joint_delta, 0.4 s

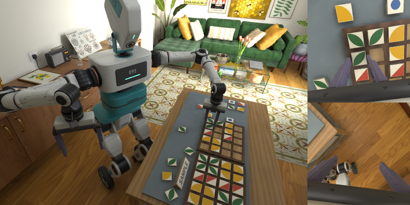R joints 127 81 -107 116 -76 105 -119, 350 -390 240, 0 0 -100, -42 -91 0, 128. L joints 96 58 -111 93 -87 74 151, 480 351 53, 0 0 -100, 89 45 0, 47. Torso joints 276. Base. Camera 905 -510 818, -62 55 -57, 65 76 2

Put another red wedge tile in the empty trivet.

R500500500501500500500500 L521629498598470522484508 B500500500
